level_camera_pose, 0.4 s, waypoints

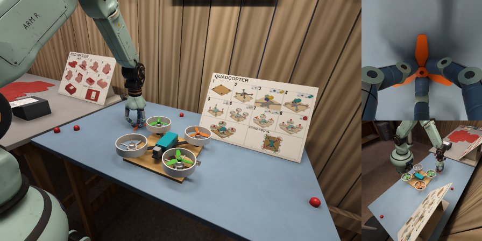R -186 391 718, 0 100 1, 90 -1 44, 12, tips 0 -14 147, 12 7 147, -13 8 147. Base. Camera 406, 3 45 90, 100 -7 0
R453598430500600501590499544012t500500500i500500500m500500500 B500500500

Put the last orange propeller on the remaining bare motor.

R453596430500600501590499544000t500508495i488493493m511493493
